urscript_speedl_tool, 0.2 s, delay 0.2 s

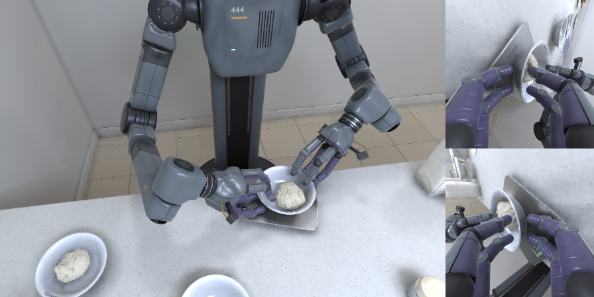R 89 649 429, 75 62 23, -59 78 -19, 27, tips 22 -23 176, 22 23 176, -22 23 176, -22 -23 176. L 213 650 493, -64 60 -49, -47 -80 -36, 27, tips 22 23 176, 22 -23 176, -22 -23 176, -22 24 176. Camera 707, -2 73 68, 100 2 0

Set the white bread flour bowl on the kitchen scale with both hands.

speedl(in_tool([-0.001, -0.027, -0.092, 0.00, 0.00, 0.00]), a=5) # right
rq_move(209) # right
set_thumb([0.000, 0.000, 0.000]) # right
set_index([0.000, 0.000, 0.000]) # right
set_middle([0.000, 0.000, 0.000]) # right
set_ring([0.000, 0.000, 0.000]) # right
speedl(in_tool([0.001, 0.032, -0.095, 0.00, 0.00, 0.00]), a=5) # left
rq_move(209) # left
set_thumb([0.000, 0.000, 0.000]) # left
set_index([0.000, 0.000, 0.000]) # left
set_middle([0.000, 0.000, 0.000]) # left
set_ring([0.000, 0.000, 0.000]) # left
